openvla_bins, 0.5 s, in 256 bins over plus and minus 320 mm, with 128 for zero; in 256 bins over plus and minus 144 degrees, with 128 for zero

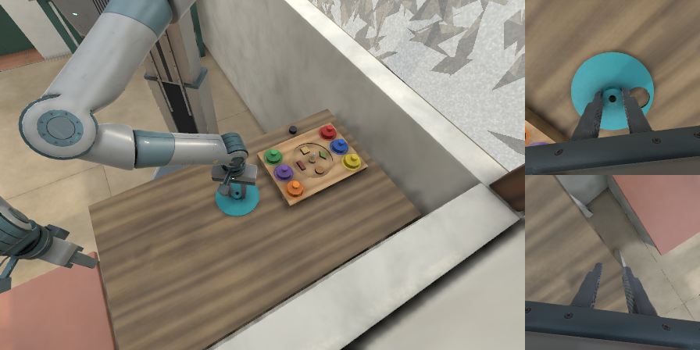R -476 227 666, -3 50 87, -96 -26 11, 38. L -87 64 863, -3 50 87, -99 -12 3, 34. Base. Camera 804, 3 -50 -87

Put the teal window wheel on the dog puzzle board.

128 128 128 128 128 128 76 142 114 117 128 125 122 58 128 128 128
